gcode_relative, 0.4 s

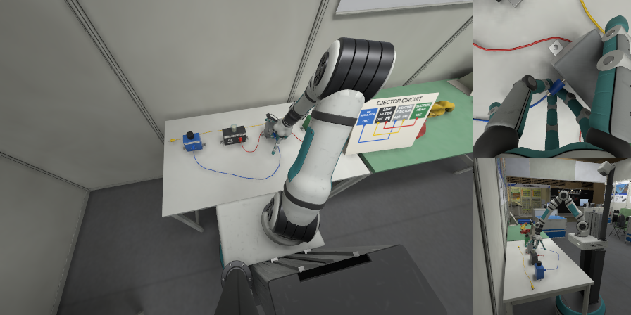R 524 -169 48, 22 15 -96, -7 -98 -17, 9, tips 0 -12 146, 106 -34 135, 7 12 146, -7 10 146, -105 -34 136. Base. Camera 7 171 776, 50 -11 -86, -21 -98 0

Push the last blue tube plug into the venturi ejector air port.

G91 G1 X3.1 Y-0.5 Z0.4 A0.0 B0.0 C0.0 S15.8
M100 (thumb) 0.0 7.2 -8.5
M100 (index) -2.7 0.7 2.2
M100 (middle) -3.3 -7.5 -6.8
M100 (ring) 5.9 -6.4 -7.9
M100 (little) 2.2 0.9 1.2
